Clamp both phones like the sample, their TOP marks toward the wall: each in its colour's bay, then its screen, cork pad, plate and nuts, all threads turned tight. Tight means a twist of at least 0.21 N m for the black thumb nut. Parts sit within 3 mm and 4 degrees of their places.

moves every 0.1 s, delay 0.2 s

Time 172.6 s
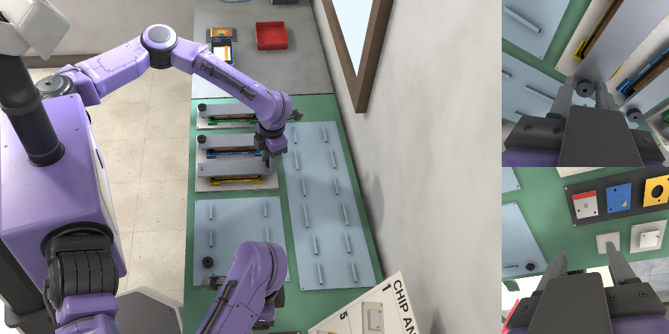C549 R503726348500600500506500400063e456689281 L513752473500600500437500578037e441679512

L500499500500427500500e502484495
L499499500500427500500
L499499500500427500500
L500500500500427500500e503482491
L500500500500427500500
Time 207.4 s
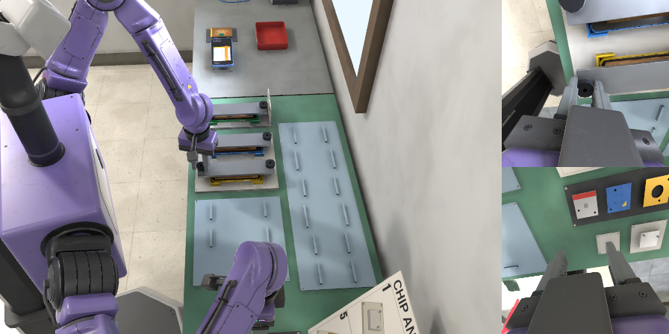C549 R503726348500600500506500400063e456689281 L465752470500600501589500455026e422629496

L500500500500573500500e493527539
L500500500500573500500
L500500500500573500500e493528533
L500500500500573500500
L500500500500573500500e493527526
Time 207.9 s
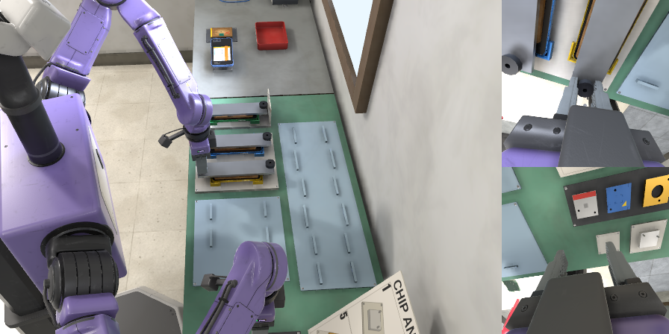C549 R503726348500600500506500400063e456689281 L465752470500600500500500400026e419640512

L500500501500574500500
L500500501500574500500e494525520
L500500501500574500500
L500500501500573500500e495522515
L500500501500573500500
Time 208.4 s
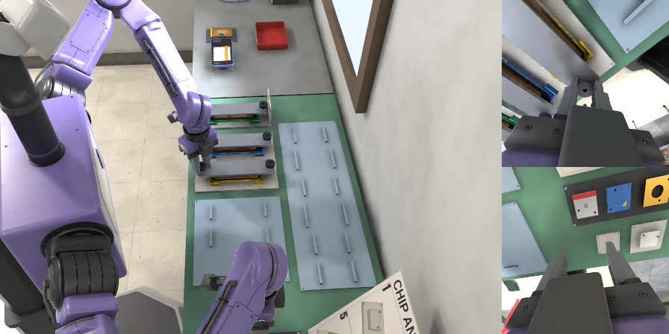C549 R503726347500600500506500400063e456689281 L465752470500600500410500456026e416651522

L500500501500573500500e496521512
L500500501500574500500
L500500501500574500500e497519509
L500500501500574500500
L500500501500574500500e497517507
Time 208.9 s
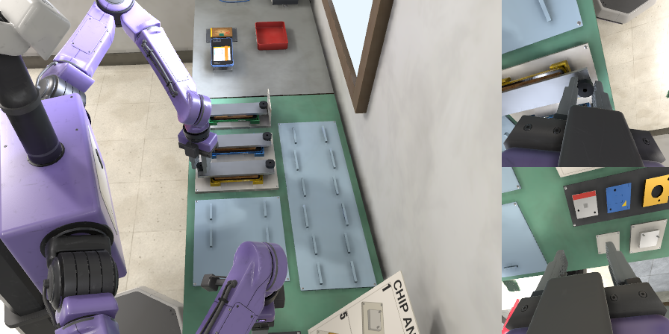C549 R503726347500600500506500400063e456689281 L465752470500600500420500560026e415659527

L500500501500574500500
L500500501500570500500e497516506
L500500500500562499500
L500500500500546500500
L500500500500527500500
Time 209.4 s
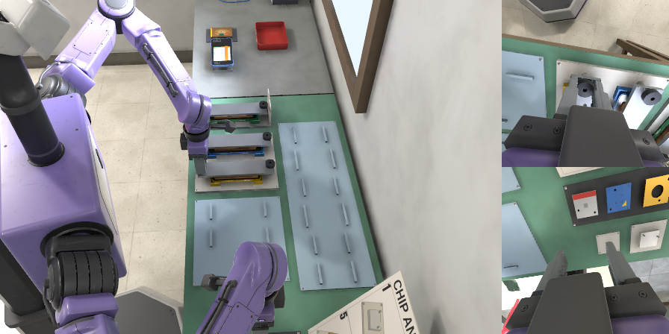C549 R503726347500600500506500400063e456689281 L465752470500600500516500599026e413666529

hold
hold
hold
L500500500500500500512
hold
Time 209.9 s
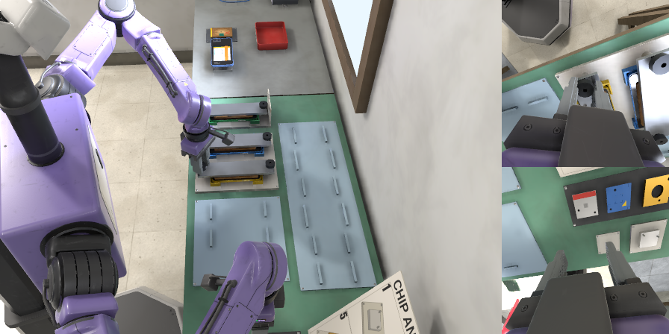C549 R503726348500600500506500400063e456689281 L465752470500600500547500588026e413667530

L500500500
hold
L500500500500497500500
L500500500500482500500
L500500500500465500500e500495499
L500499500500446500500
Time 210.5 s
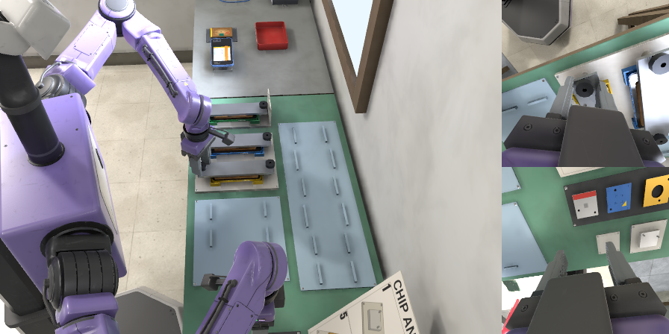C549 R503726348500600500506500400063e456689281 L465752471500600500546500589038e413667529

L499500500500435500500
L500500500500429500500e503486494
L500500500500427500500
L500500500500427500500e503487494
L500499500500427500500
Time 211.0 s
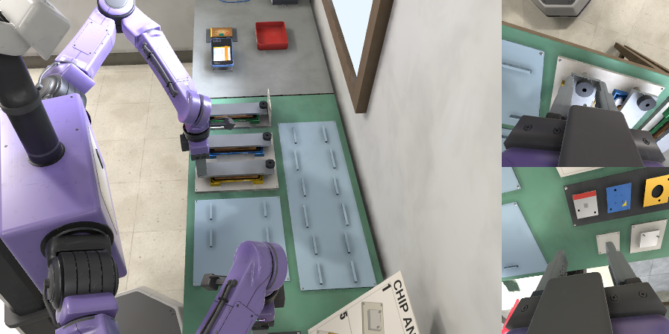C549 R503726348500600500506500400063e456689281 L465752471500600500463500593038e414661527

L500500500500427500500
L500500500500427500500e505481489
L500500500500427500500
L500500500500427500500e504481488
L500500500500426500500
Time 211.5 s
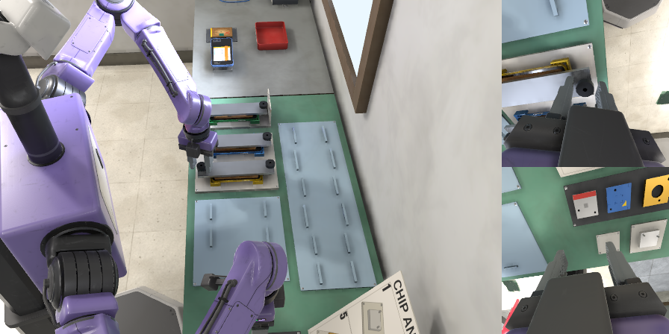C549 R503726348500600500506500400063e456689281 L465752471500600500400500509038e416654523

L500500500500426500500e505479484
L500499500500427500500
L500499500500427500500e505477480
L499499500500427500500
L499500500499427500500e506476475
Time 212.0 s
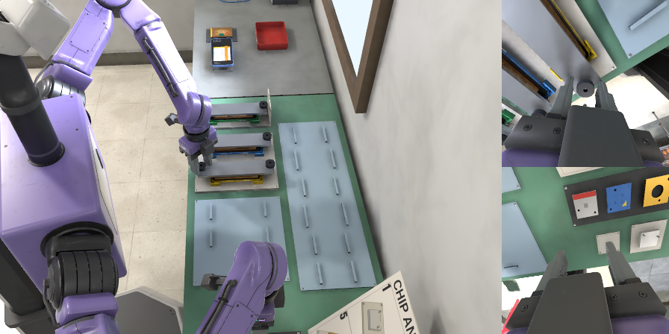C549 R503726348500600500506500400063e456689281 L465752470500600500447500415038e418644516

L499500500499427500500
L500500500499427500500e507477469
L501500500500427500500
L501500500500427500500e506479464
L500500500500427500500
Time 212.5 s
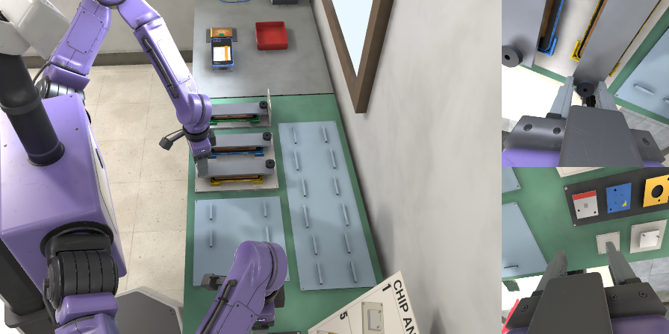C549 R503726348500600500506500400063e456689281 L465752471500600500552500415038e421633503

L499500500500428500500
L499499500500434500500e505486465
L500499500500444500500
L500500500500463500500
L500500501500480500480
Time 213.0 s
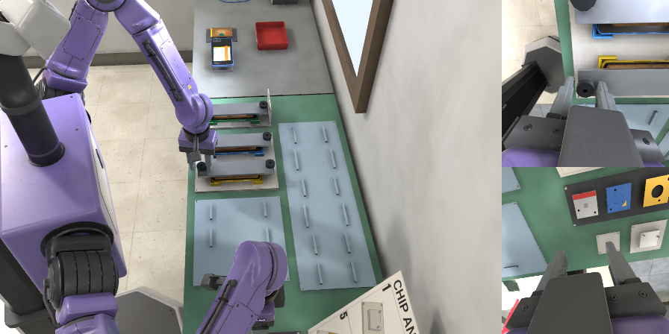C549 R503726348500600500506500400063e456689281 L465752470500600500600500504038e424625487

hold
hold
L500500500
hold
hold
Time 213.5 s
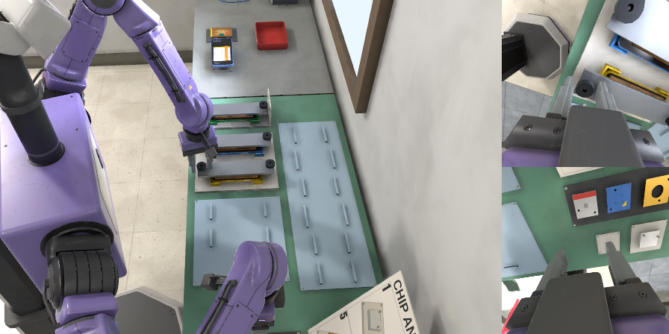C549 R503726348500600500506500400063e456689281 L465752471500600500596500529038e424624484

hold
hold
L500500500500503500500
L500500500500517500490
L500500500500535500500
L500500499499554500500e496511531
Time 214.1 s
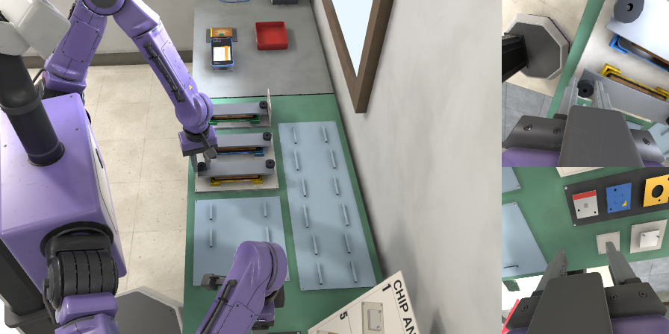C549 R503726348500600500506500400063e456689281 L465752471500600500597500524025e424625485

L500500499499565500500e494516540
L500500499500571500500
L500500499500573500500e493523544
L499500499500574500500
L499500500500573501500
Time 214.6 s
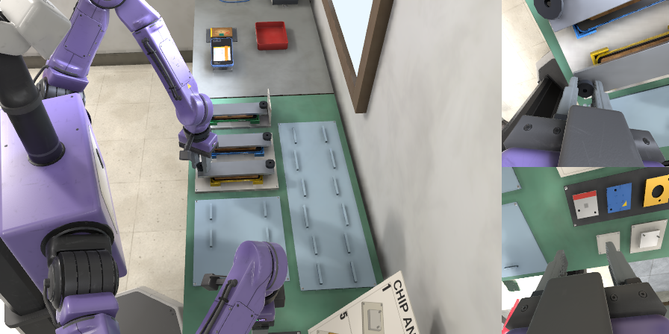C549 R503726348500600500506500400063e456689281 L465752471500600500577500437025e422630499

L499500500500573501500e493528536
L499500500500573501500
L499500500500574501500
L499500500500574501500e494526526
L499500501500574501500
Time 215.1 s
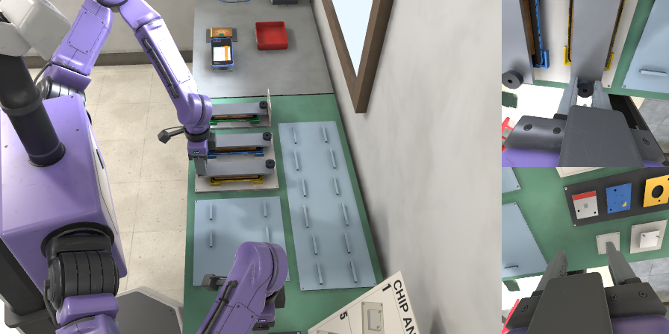C549 R503726348500600500506500400063e456690281 L465752470500600500478500402025e419642514

L499500501500573501500
L499500501500573500500e494524518
L499500501500574500500
L500500501500574500500e495523515
L500500501500574500500
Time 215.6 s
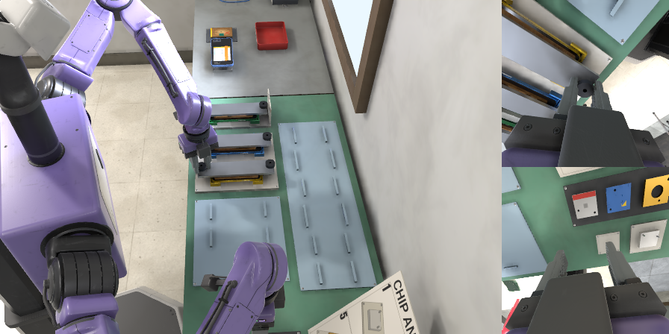C549 R503726347500600500506500400063e456689281 L465752470500600500403500476025e416652522

L500500502500573500500e496521510
L500500502500573500500
L500500501500574500500e496518508
L501500501500574500500
L501500501500574500500e498517506
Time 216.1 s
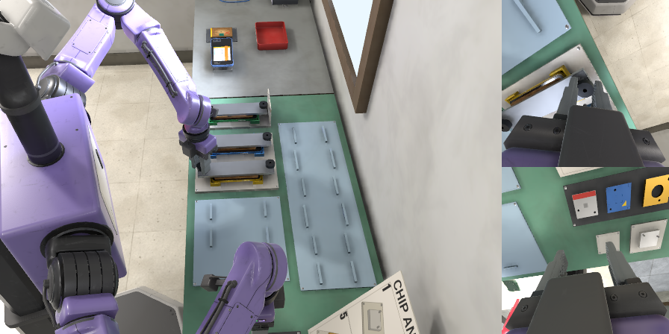C549 R503726347500600500506500400063e456689281 L465752470500600500435500576025e414661527

L501500501500572500500
L501500501500566500500
L501500501500556500500e498511504
L501500500500537500500
hold
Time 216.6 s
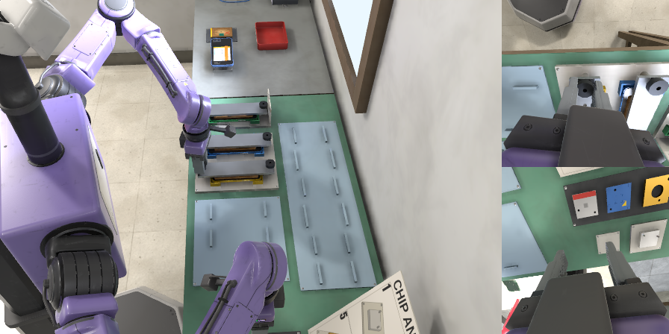C549 R503726348500600500506500400063e456689281 L464752470500600500532500595025e413666529

L501500500
hold
hold
L501500500500500500512
hold
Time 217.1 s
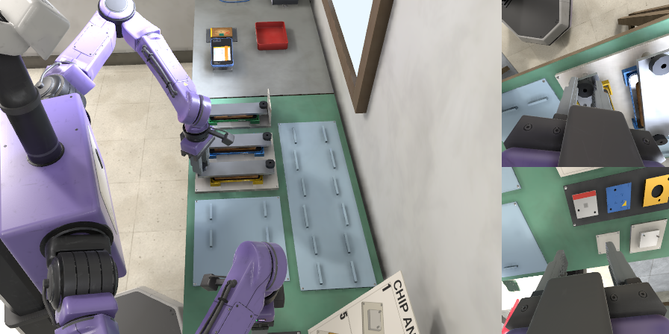C549 R503726348500600500506500400063e456689281 L465752471500600500547500588025e413668530

hold
hold
L499500499500490500500
L500500499500474500500
L500500500500455500500e502493497
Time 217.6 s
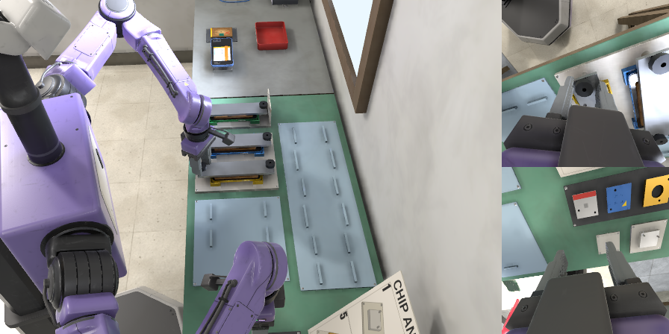C549 R503726348500600500506500400063e456689281 L465752471500600500545500589037e413667530

L500500500500440500500
L500500500500431500500
L499500500500428500500e503485494
L500500500500427500500
L500500500500427500500e503485493
